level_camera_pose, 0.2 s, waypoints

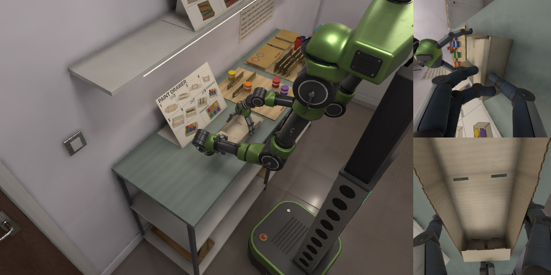R 161 1157 1145, -11 98 -13, 79 1 -61, 126, tips 0 -78 143, 12 78 144, -12 78 144. L 63 1138 1021, 55 44 71, -27 90 -35, 3, tips 0 20 146, 12 -15 146, -12 15 123. Base. Camera 2062, -1 74 68, 100 2 0
R540789536489598487579501439126t500500500i500500500m500500500 L516785505555544571473590465003t500500500i500500500m500500500 B500500500

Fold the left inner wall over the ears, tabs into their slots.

R540790536489598486579500439126t500501501i500497502m500499501 L516785505555544571473590465001t500497499i500500501
